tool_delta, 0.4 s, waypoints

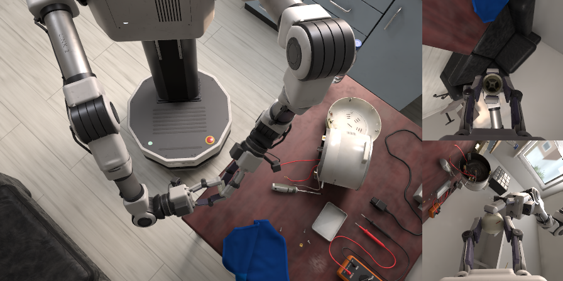R 27 936 178, 96 -11 27, -26 -73 63, 43. L 47 932 185, -52 58 -63, 13 -68 -73, 41. Camera 1139, 1 95 33, 100 -1 0

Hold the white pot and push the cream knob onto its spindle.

R500500500500500500490 L500500500500500500521
